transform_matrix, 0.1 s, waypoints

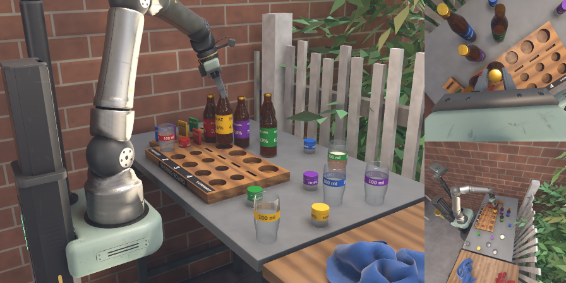R 502 217 219, 30 -17 -94, -50 -87 0, 30. Base. Camera -235 -1000 522, 47 83 -32, 86 -50 -3
matrix: 0.813 -0.499 0.299 0.502 -0.469 -0.866 -0.171 0.217 0.345 -0.002 -0.939 0.219; gripper: 0.030
base: 0.000 0.000 0.000

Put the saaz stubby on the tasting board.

matrix: 0.818 -0.493 0.296 0.501 -0.464 -0.870 -0.169 0.218 0.341 0.001 -0.940 0.213; gripper: 0.020
